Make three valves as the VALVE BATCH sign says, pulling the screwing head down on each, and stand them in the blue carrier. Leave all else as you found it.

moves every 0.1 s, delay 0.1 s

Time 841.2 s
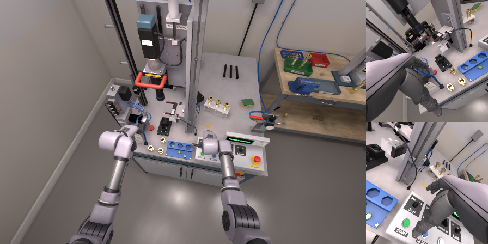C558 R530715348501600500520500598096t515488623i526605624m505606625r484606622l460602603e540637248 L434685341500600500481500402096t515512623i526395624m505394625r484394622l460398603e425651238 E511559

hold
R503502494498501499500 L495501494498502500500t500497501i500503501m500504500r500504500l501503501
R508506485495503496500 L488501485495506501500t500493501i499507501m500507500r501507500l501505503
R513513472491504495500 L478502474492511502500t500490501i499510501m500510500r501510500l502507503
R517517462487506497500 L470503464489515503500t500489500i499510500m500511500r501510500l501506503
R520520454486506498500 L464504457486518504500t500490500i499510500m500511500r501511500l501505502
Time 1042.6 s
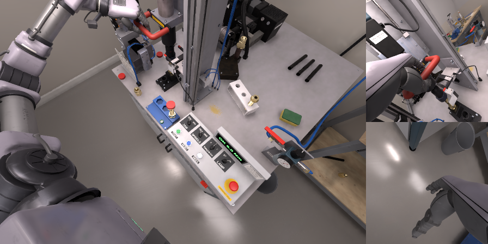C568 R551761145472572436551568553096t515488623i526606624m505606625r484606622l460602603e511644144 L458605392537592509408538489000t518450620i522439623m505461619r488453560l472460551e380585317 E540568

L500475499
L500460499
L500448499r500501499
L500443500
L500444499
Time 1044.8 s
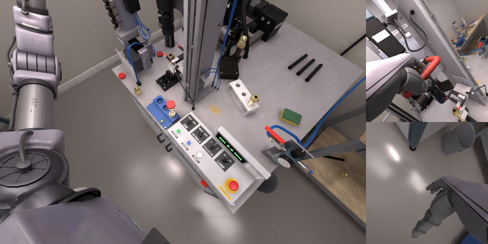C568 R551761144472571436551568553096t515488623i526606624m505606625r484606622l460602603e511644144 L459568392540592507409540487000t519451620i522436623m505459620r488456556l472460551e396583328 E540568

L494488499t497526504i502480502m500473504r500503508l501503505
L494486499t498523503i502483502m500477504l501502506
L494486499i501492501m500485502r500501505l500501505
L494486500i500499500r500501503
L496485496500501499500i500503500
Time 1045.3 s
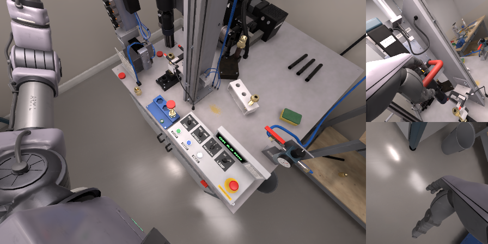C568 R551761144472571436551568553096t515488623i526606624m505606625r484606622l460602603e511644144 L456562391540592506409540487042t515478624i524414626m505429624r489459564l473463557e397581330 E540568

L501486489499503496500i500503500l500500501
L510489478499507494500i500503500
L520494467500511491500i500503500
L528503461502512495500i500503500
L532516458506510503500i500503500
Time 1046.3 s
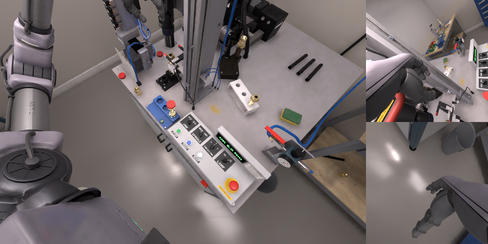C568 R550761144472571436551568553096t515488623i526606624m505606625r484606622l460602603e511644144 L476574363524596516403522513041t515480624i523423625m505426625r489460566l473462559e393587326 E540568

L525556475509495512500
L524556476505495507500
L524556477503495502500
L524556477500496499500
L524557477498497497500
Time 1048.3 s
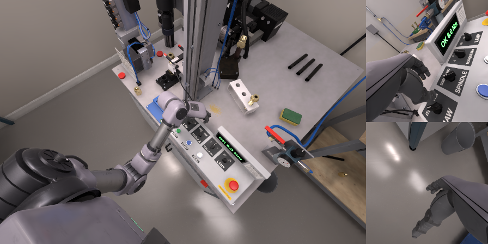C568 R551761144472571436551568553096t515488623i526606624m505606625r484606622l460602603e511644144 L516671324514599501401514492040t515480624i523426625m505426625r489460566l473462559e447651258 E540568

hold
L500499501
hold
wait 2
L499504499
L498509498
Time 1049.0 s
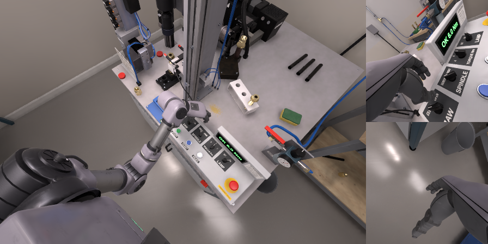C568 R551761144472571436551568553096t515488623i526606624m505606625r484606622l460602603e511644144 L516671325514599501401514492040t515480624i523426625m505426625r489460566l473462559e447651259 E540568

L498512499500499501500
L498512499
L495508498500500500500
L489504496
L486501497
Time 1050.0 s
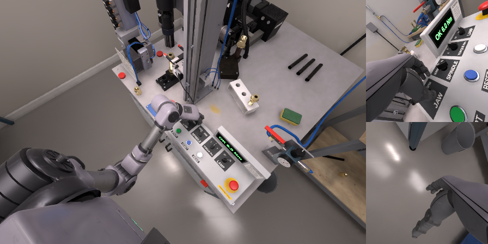C568 R551761144472571436551568553096t515488623i526606624m505606625r484606622l460602603e511644145 L508676324514599501401514491041t516481625i523426625m505426625r489460566l473462559e438652258 E540568

hold
L499500502t498502499
Lt498500499
Lt498498499
L500498500t498497500
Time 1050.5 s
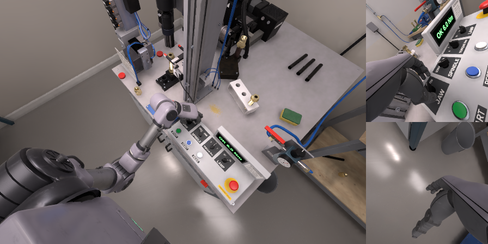C568 R551761144472571436551568553096t515488623i526606624m505606625r484606622l460602603e511644144 L507676325514599501401514491045t515486625i523426625m505426625r489460566l473462559e435652260 E540568

L501493499t498496500
L501486498t499495500
L499479501497497499500t500495499
L495475505494494497500t500495499
L488471513489489495500t501499500
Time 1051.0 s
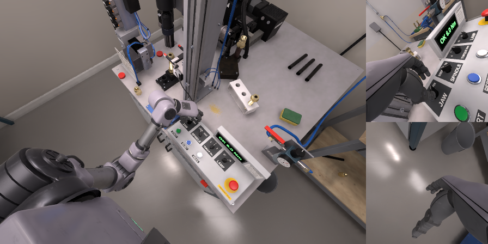C568 R551761144472571436551568553096t515488623i526606624m505606625r484606622l460602603e511644145 L507669325515599499402515488040t514481624i523426625m505426625r489460566l473462559e435652261 E540568

L481467520484485494500
L473465528482483494500
L466465535483483495500
L460471540491488498500
L459479541500495500500
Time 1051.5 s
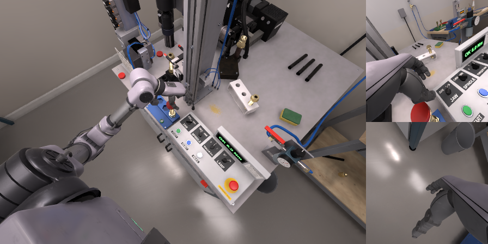C568 R551761144471571436551568553096t515488623i526606624m505606625r484606622l460602603e511644144 L494651339526594479411515458040t515480624i523426625m505426625r489460566l473462559e406641286 E540568

L458484543506498502500
L458488545509499504500
L460491547510497504500
L463492549509493503500
L467493552508489501500
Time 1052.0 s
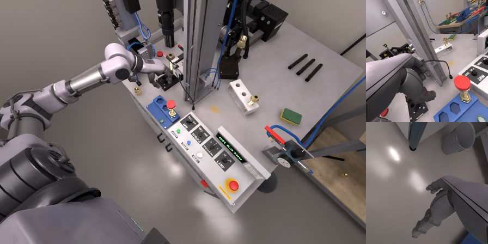C568 R551761144471571436551568553096t515488623i526606624m505606625r484606622l460602603e511644144 L472644364522597492413516454040t515480624i523426625m505426625r489460566l473462559e377605305 E540568

L471494554508486498500
L479495556510483496500
L489496555511483495500
L504500553513488499500
L519504550513493505500
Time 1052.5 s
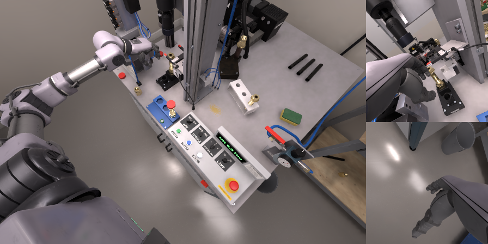C568 R551761144472571436551568553096t515488623i526606624m505606625r484606622l460602603e511644144 L461640394526595515429530437040t515480624i523426625m505426625r489460566l473462559e378603308 E540568

L528509544504495508500
L530512536493496509500
L523513525484498506500
L516513515478498502500
L510512507478497499500
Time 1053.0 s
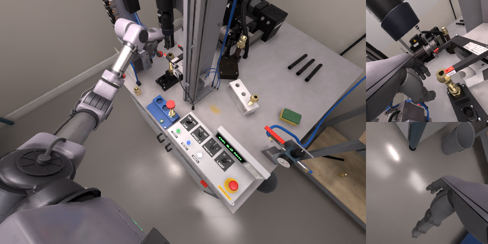C568 R551761144472571436551568553096t515488623i526606624m505606625r484606622l460602603e511644144 L471646413515599507430516430040t515480624i523426625m505426625r489460566l473462559e418621318 E540568

L508511502482497497500
L507512497488498497500
L508511494494499498500
L506508495497500500500
hold
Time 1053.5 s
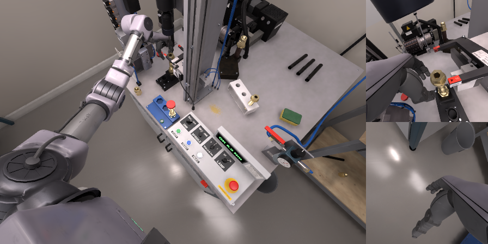C568 R551761144472571436551568553096t515488623i526606624m505606625r484606622l460602603e511644144 L476652412520597483433501426040t515480624i523426625m505426625r489460566l473462559e431614325 E540568

hold
hold
L507510493t500499500i500502500
L513519488t500495500i500505500m500504501
L512518489i499505500
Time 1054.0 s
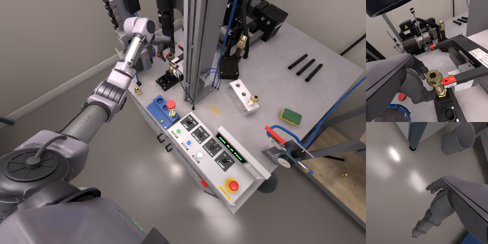C568 R551761144472571436551568553096t515488623i526606624m505606625r484606622l460602603e511644144 L478655410519597483433500426039t515480624i523427625m505426625r489460566l473462559e433615324 E540568

L507510494t500495500i499505500m500505500
L503503498t500496500i499506500m500506500
Lt500496500i499506500m500506500
Lt500496500i499506500m500505500
Lt500496500i499506500m500506500
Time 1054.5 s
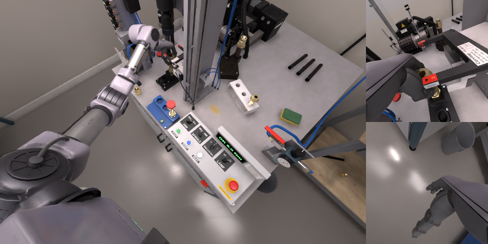C568 R551761144472571436551568553096t515488623i526606624m505606625r484606622l460602603e511644144 L481659408519597483433500426023t515473624i522436626m505435626r489460566l473462559e433619321 E540568

Lt500495500i500504500m500506500
Lt500501500i500501500m500506500
Lt501486496i499509497m500506497r500500499l500500499
Lt503471489i499516494m500512493r500500497l500500497
Lt505461482i498521491m500517490
Lt504468486i499518493m500515492r500500497
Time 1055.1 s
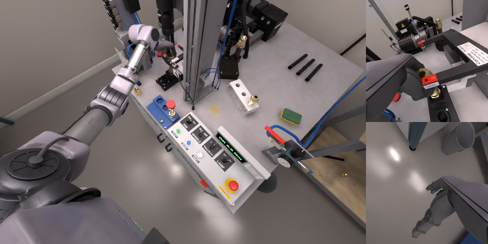C568 R551761144472571436551568553096t515488623i526606624m505606625r484606622l460602603e511644144 L481659408519597483433500426016t514470624i522439626m505439625r489460564l473462558e433619321 E540568

Lr500500497l500500498
Lt505468486l500500498
Lt505467486i498519493m500516492r500500497l500500498
L500499500500500500500t505466485i498520492r500499497l500500498
L500497500m500516491l500499498
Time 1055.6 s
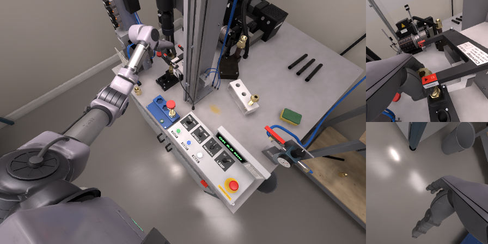C568 R551761144472571436551568553096t515488623i526606624m505606625r484606622l460602603e511644144 L481659408519597483433500426016t514469624i522439626m505439625r489460560l473462555e433619321 E540568

L500492500t505465484m500517491r500499498l500499498
L500486500t506464483i498521491r500499498l500499498
L498482501501500500500m500518490
L495483501502499501500
L486489497506498502500r500499499l500499499
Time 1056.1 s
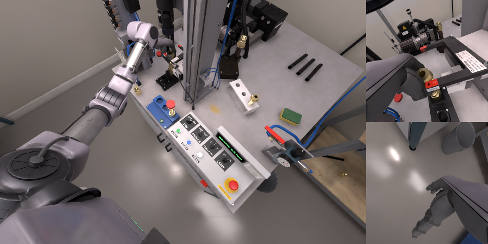C568 R551761144472571436551568553096t515488623i526606624m505606625r484606622l460602603e511644144 L480654408519597484433501425016t514469624i522439626m505439625r488458557l473461552e432619321 E540568

L480494493509496504500
L476496487511491505500
L479498484511487503500
L483499481507483499500
L486499479503481495500
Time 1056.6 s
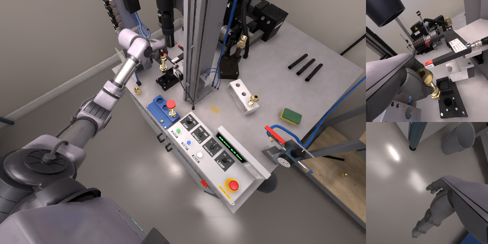C568 R551761144472571436551568553096t515488623i526606624m505606625r484606622l460602603e511644145 L469653402514599504446511416016t514469624i522439626m505439625r488457556l472460551e415627312 E540568

L489498478500482491500
L491498475497484488500
L494498468496490488500
L497500460497497491500
L502502451498506494500
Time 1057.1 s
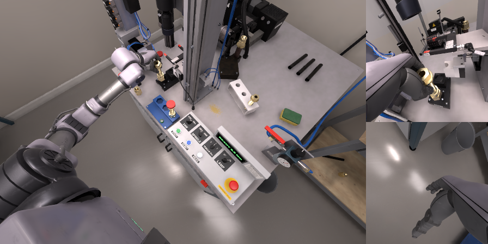C568 R551761144471571436551568553096t515488623i526606624m505606625r484606622l460602603e511644145 L465652387530595507473516405015t514469624i522439626m505439625r488457556l472460551e395628299 E540568

L506504443499513496500
L508506442500518499500
L509508447501520500500
L509510457502518500500
L506512467502515499500
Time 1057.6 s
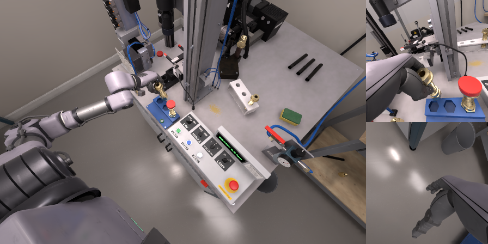C568 R551761144471571436551568553096t515488623i526606624m505606625r484606622l460602603e511644145 L469656358534594499449518416015t514469624i522439626m505439625r488457556l472460551e374616290 E540568

L504515481501509499500
L502516492500505500500
L501510498
L500503501
L499499502
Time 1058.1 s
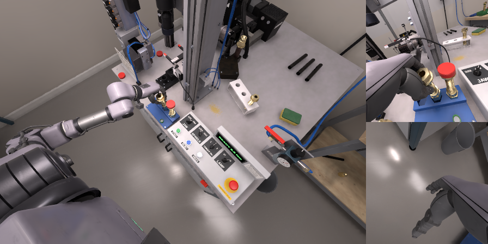C568 R551761144472571436551568553096t515488623i526606624m505606625r484606622l460602603e511644145 L470663350534594496439519423015t514469624i522439626m505439625r488457556l472460551e374621283 E540568

hold
hold
hold
L500501501500500499500
L499503501499499499500
L498502500
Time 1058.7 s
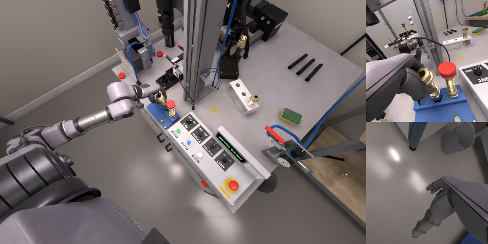C568 R551761144472571436551568553096t515488623i526606624m505606625r484606622l460602603e511644145 L470664350534594496439519423015t514469624i522439626m505439625r488457556l472460551e374621282 E540568

L498500499
L497499498
L496499497
L498498500499500501500
L502498503497500504500
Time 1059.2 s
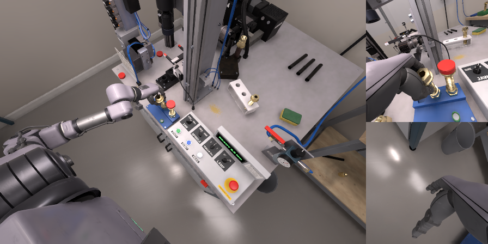C568 R551761144472571436551568553096t515488623i526606624m505606625r484606622l460602603e511644145 L469665349535594496440519422016t514469624i522439626m505439625r488457556l472460551e372619282 E540568

L504499505495500506500
L504499505495500506500
L504499504495500505500
L504499504496500505500
L504499504497500505500
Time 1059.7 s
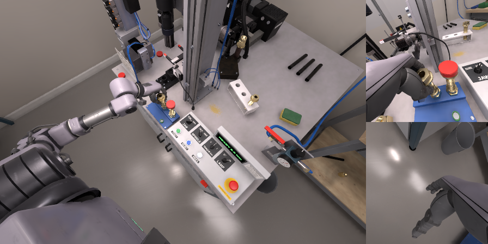C568 R551761144472571436551568553096t515488623i526606624m505606625r484606622l460602603e511644144 L471665351528595489439508421016t514469624i522439626m505439625r488457556l472460551e379625284 E540568

L504500504497500504500
L504500504497500503500
L503501503
L502502501
L501504500t508464483i498522491l500499500
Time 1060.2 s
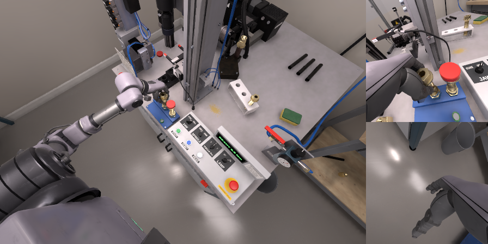C568 R551761144472571436551568553096t515488623i526606624m505606625r484606622l460602603e511644145 L473666352522596484439501421016t514469624i522439626m505439625r488457556l472460551e387631285 E540568

L500504501
L500503501
L500503500501500499500
L499504500
L499503500
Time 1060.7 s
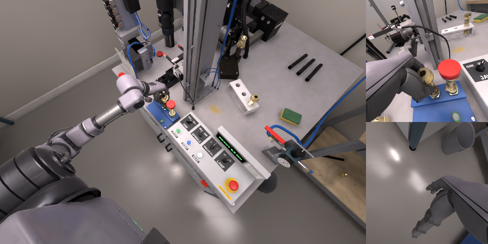C568 R551761144472571436551568553096t515488623i526606624m505606625r484606622l460602603e511644144 L473669352522596485439501421016t516469624i522439626m505439625r488457556l472460551e389633283 E540568

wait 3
L500501500t503473490i499516494m500512495
Lt501492498i500505499m500504499
L500500500t500501500i500499500m500499500
hold
Li500499500m500499500
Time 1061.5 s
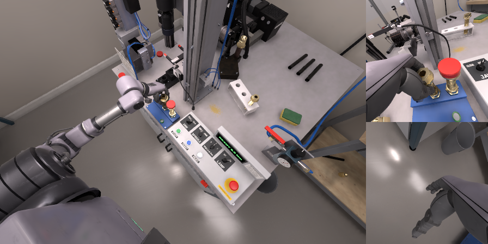C568 R551761144472571436551568553096t515488623i526606624m505606625r484606622l460602603e511644145 L473669352522596485439502421018t516471624i522438626m505439625r488457556l472460551e388633283 E540568

Lt500500499m500499500
Lt500503500i500497500m500497500
L499499500t500506500i501492499m500492500r500501503l500501503
L494492505t500509500i501490499m500489500r500501505l500501504
L487484510t499509500i501489499m500489500r500501505l500501504
L483481511501499502500t499510500i501490500m500489500r500501506l500501504
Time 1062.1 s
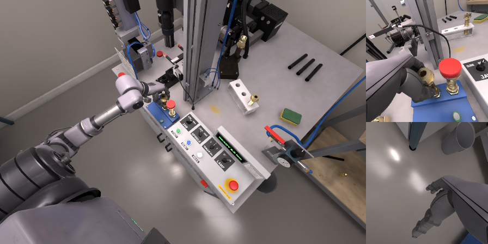C568 R551761144472571436551568553096t515488623i526606624m505606625r484606622l460602603e511644145 L472668353522596485439502421032t516477624i523430625m505431625r488458558l472460553e386631285 E540568

L481483509503498505500t499508500i501492500m500491500r500501505l500501504
L478490501507496511500t500505500r500501504l500501503
L474496494511494517500l500501502
L468500487515493521500
L463502483518492523500
